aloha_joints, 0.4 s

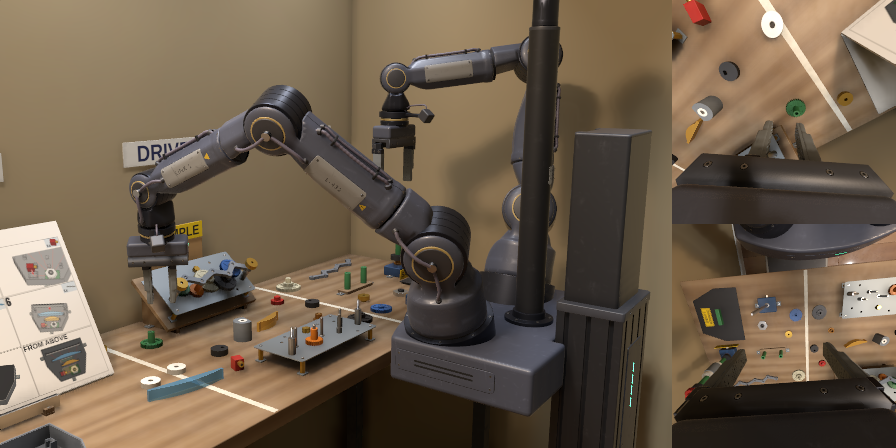R joints -20 7 11 101 -19 82 35, 356 -125 301, 0 0 -100, 0 100 0, 110. L joints 22 41 8 71 -19 60 -54, 570 375 105, 10 -11 -99, 69 72 -1, 32. Torso joints 515. Camera -516 1254 524, 59 -78 -20, -80 -60 0
[0.392, 0.711, 0.136, 1.234, -0.330, 1.051, -0.938, 0.29, -0.342, 0.128, 0.194, 1.769, -0.327, 1.439, 0.612, 1.00, 0.515]

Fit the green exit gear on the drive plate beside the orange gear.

[0.431, 0.852, 0.163, 1.074, -0.331, 1.067, -1.079, 0.29, -0.343, 0.127, 0.194, 1.770, -0.326, 1.440, 0.612, 1.00, 0.515]
